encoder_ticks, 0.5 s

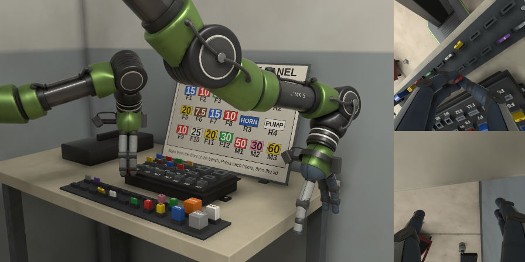R joints 18 38 40 -13 -116 -19, 568 -400 5, 0 0 -100, 100 0 0, 126, tips 0 -75 146, 12 74 147, -12 74 147. L joints -37 4 101 -30 -103 -104, 414 3 64, -17 -11 -98, 66 72 -20, 0, tips 0 7 143, 12 -8 146, -12 -3 145. Torso joints 753. Base. Camera -225 -773 376, 73 64 -22, 66 -75 -1
2250,2476,2503,1906,732,1829,126,0,-75,146,12,74,147,-12,74,147,1627,2095,3200,1710,875,863,0,0,7,143,12,-8,146,-12,-3,145,753,0,0,2048

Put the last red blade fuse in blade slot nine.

2250,2476,2502,1906,732,1829,126,0,-75,146,12,74,147,-12,74,147,1618,2070,3166,1722,957,880,0,0,4,142,12,-5,144,-12,-1,144,753,0,0,2048
